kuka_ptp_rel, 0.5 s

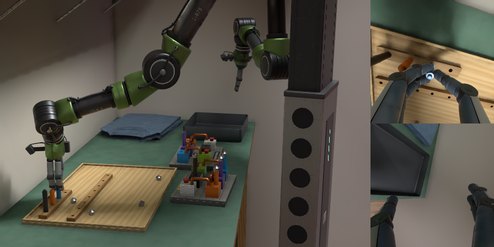R joints 51 -17 131 0 -106 -1, 320 -511 1095, 48 -57 -67, 43 -51 74, 126, tips 0 -75 146, 12 74 147, -12 74 147. L joints 32 25 50 40 -83 75, 543 423 885, -1 0 -100, 42 -91 0, 3, tips 0 10 145, 12 -9 146, -12 -11 147. Torso joints 821. Base. Camera -454 1718 1481, 39 -88 -25, -91 -41 0

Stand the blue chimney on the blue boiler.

R: PTP_REL {A1 0.07, A2 0.01, A3 -0.01, A4 0.03, A5 -0.01, A6 -0.06}
L: PTP_REL {A1 -3.68, A2 -9.83, A3 23.87, A4 -0.01, A5 -8.48, A6 11.78}
L: GRIP(0.0)
L: SET_thumb({thumb_x 0.0, thumb_y 0.9, thumb_z 0.4})
